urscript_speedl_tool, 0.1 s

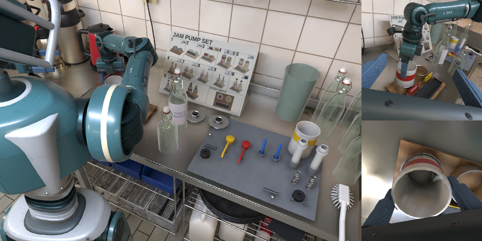R -300 700 1008, 0 100 0, 100 0 6, 84. L -500 545 938, 98 10 16, 16 1 -99, 110. Base. Camera 819, 0 68 73, 100 0 0

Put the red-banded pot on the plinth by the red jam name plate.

speedl(in_tool([0.000, 0.000, 0.000, 0.00, 0.00, 0.00]), a=5) # right
rq_move(27) # right
speedl(in_tool([0.000, 0.000, 0.000, 0.00, 0.00, 0.00]), a=5) # left
rq_move(0) # left
set_base([0.000, 0.000, 0.00])
